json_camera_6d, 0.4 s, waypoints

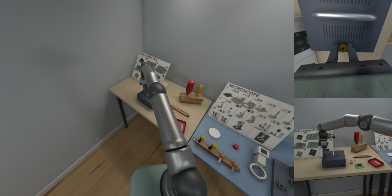R -14 -87 987, -1 70 72, -58 58 -57, 25. Head -5 46. Camera 740, 0 -70 -72
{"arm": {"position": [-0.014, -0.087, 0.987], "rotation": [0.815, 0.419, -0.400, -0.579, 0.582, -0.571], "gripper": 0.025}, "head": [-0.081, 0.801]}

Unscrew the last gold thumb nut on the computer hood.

{"arm": {"position": [-0.014, -0.087, 0.987], "rotation": [0.949, -0.224, 0.223, 0.316, 0.678, -0.664], "gripper": 0.017}, "head": [-0.082, 0.801]}
